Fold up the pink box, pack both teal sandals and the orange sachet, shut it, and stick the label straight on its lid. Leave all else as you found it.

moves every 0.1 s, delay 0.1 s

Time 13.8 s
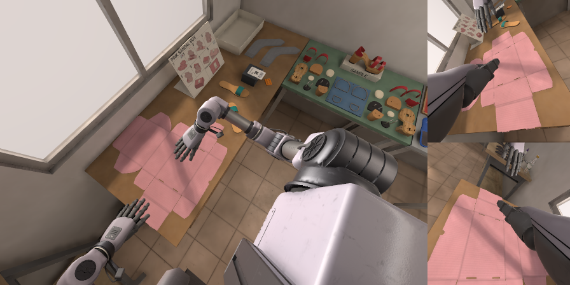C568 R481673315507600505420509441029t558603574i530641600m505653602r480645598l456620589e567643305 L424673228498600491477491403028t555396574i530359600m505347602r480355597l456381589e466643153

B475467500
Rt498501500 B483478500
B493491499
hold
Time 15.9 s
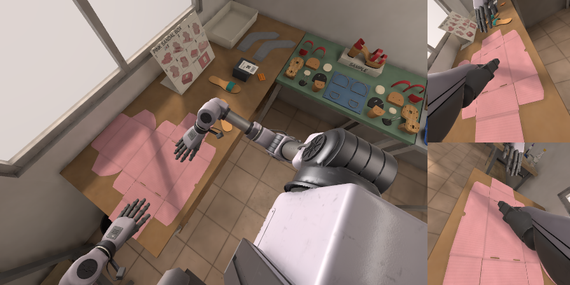C568 R481675315507600505420509441029t555604574i530641600m505653602r480645598l456620588e567644304 L423675228498600491477491403028t555396574i530359600m505347602r480355597l456381589e466644153

R500519500e500520500 L500519500e500520500
R500519500e500520501 L500519500e500520500
R500519500e500520501 L500519500e500520500
R500520500e500520500 L500520500e500521500
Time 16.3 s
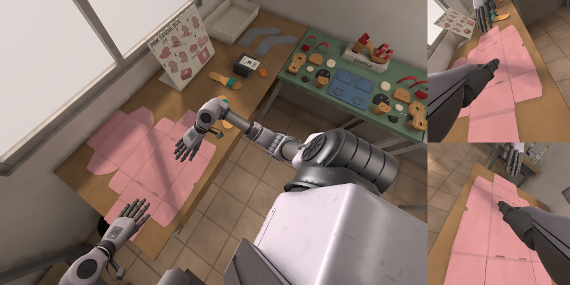C568 R481675315507600505420509441029t555604574i530641600m505653602r480645598l456620588e567644304 L423675228498600491477491403028t555396574i530359600m505347602r480355597l456381589e466644153

R500520500e500520500 L500520500e500520500
R500518500e500520501 L500518500e499520500
R500514500e500519503 L500514500e498519499
R500507500i500500499e500511502 L500507500e498511499
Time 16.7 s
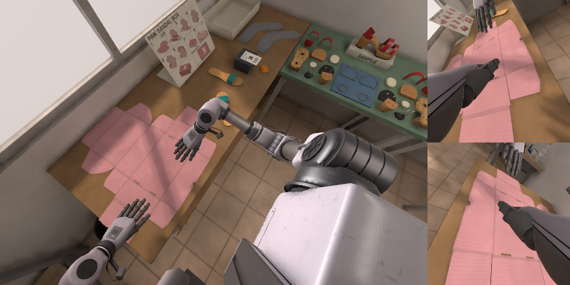C568 R481674315507600505420509441029t555604574i530641600m505653602r480645598l456620588e567644305 L424674228498600491477491403028t555396574i530359600m505347602r480355597l456381589e466644153

Ri500501499
Ri500501499
hold
Ri500501498
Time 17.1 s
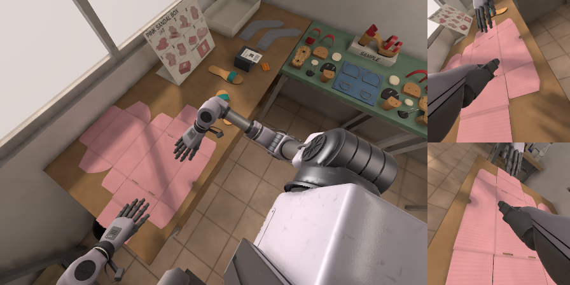C568 R481673315507600505420509441029t555604574i530641600m505653602r480645598l456620588e567643305 L423673228498600491477491403028t555396574i530359600m505347602r480355597l456381589e466643153

hold
R496505508l500502497 L497505508
R489512521500499500500i500501499 L492512519500499500500
R483516531500498500500i500501499 L488516528500498500500
